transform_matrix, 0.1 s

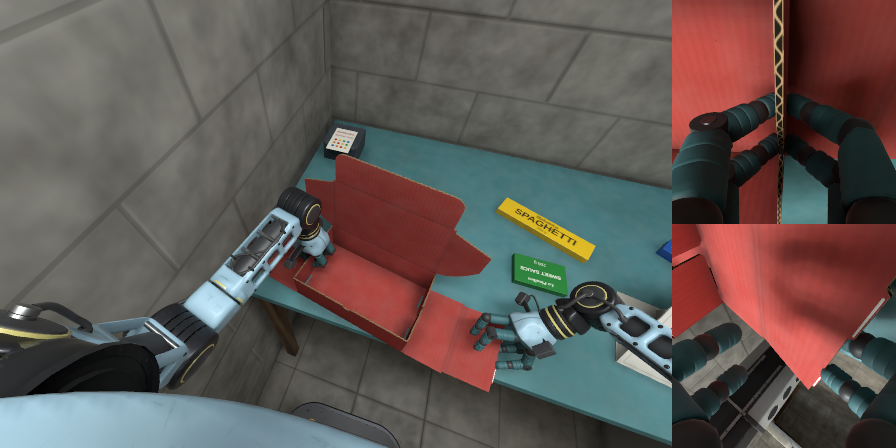R 367 -230 848, -34 60 -72, -10 -79 -60, 57, tips 19 -36 119, 19 37 120, -19 37 119, -19 -37 119. L 475 185 843, 9 -7 -99, 21 98 -5, 0, tips 18 6 130, 19 -6 129, -19 -7 129, -19 6 128. Base. Head 17 54. Camera 120 20 1513, 57 18 -80, 30 -95 0
right matrix: 0.933 -0.104 -0.344 0.367 0.133 -0.790 0.598 -0.230 -0.334 -0.604 -0.723 0.848; gripper: 0.057; thumb: 0.019 -0.036 0.119; index: 0.019 0.037 0.120; middle: -0.019 0.037 0.119; ring: -0.019 -0.037 0.119
left matrix: -0.973 0.212 0.094 0.475 0.206 0.976 -0.069 0.185 -0.107 -0.048 -0.993 0.843; gripper: 0.000; thumb: 0.018 0.006 0.130; index: 0.019 -0.006 0.129; middle: -0.019 -0.007 0.129; ring: -0.019 0.006 0.128
base: 0.000 0.000 0.000
head: 0.304 0.936

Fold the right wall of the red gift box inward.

right matrix: 0.928 -0.263 -0.263 0.376 -0.028 -0.754 0.657 -0.224 -0.371 -0.603 -0.707 0.857; index: 0.019 0.037 0.119; middle: -0.019 0.036 0.119
left matrix: -0.974 0.211 0.084 0.475 0.206 0.976 -0.068 0.185 -0.097 -0.048 -0.994 0.834; thumb: 0.018 -0.015 0.117; index: 0.020 0.024 0.109; middle: -0.018 0.021 0.110; ring: -0.018 -0.021 0.110
